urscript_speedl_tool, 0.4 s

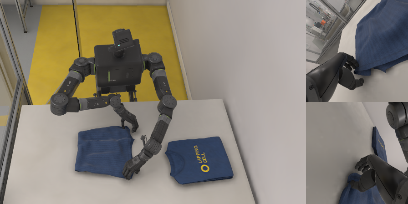R -24 1647 1187, -6 95 -30, 100 5 -6, 40, tips 15 19 124, 21 74 125, 4 75 125, -12 75 121, -27 77 109. L 9 1647 883, 0 98 -19, 94 7 34, 40, tips 15 -19 124, 21 -74 125, 4 -75 125, -13 -75 122, -27 -77 109. Base. Camera 2465, 6 76 65, 100 -8 0

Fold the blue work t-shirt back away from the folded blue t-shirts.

speedl(in_tool([0.000, -0.006, 0.000, 0.00, 0.00, 0.00]), a=5) # right
rq_move(174) # right
set_thumb([0.000, 0.011, 0.000]) # right
set_index([0.000, -0.012, -0.001]) # right
set_middle([0.000, -0.013, 0.000]) # right
set_ring([0.000, -0.010, 0.000]) # right
set_little([0.000, -0.013, 0.000]) # right
speedl(in_tool([0.000, -0.007, 0.001, 0.00, 0.00, 0.00]), a=5) # left
rq_move(174) # left
set_thumb([0.000, -0.015, -0.001]) # left
set_index([0.000, 0.011, -0.001]) # left
set_middle([-0.001, 0.013, 0.000]) # left
set_ring([0.000, 0.012, 0.001]) # left
set_little([0.000, 0.010, 0.000]) # left
set_base([0.000, 0.000, 0.000])
